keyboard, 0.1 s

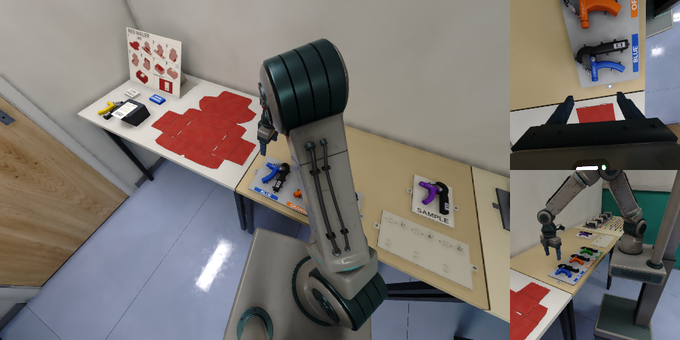R 57 587 506, 1 100 1, -54 1 -84, 80. Base. Camera 1563, 0 83 55, 100 0 0

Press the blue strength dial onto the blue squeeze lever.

> r1
